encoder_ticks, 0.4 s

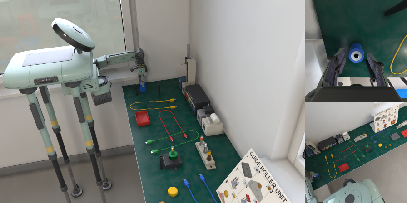R joints -103 96 84 105 -97 -94 -2, 537 379 77, 0 0 -100, 0 -100 0, 62. Torso joints 611. Base. Camera 322 -1508 1175, 12 82 -56, 98 -19 -6
872,3138,3000,3240,942,973,2023,62,611,0,0,2048

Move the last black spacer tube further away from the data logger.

877,3168,2966,3223,906,944,2027,62,613,0,0,2048
